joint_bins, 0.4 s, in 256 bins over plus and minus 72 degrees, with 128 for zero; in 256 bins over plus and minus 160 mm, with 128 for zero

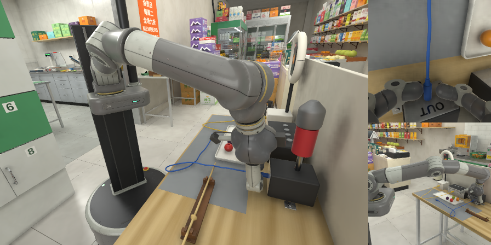R joints 7 71 47 50 -46 77 -123, 779 242 836, -3 38 -93, -51 79 34, 17, tips 0 -21 158, 30 119 162, 0 19 160, -30 119 162. Torso joints 698. Camera 1009 -114 1159, -80 45 -39, 51 86 -6

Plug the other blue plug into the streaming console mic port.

136 117 134 151 123 124 122 28 128 128 128 128 129 127 128 128 128 128 129 127 128
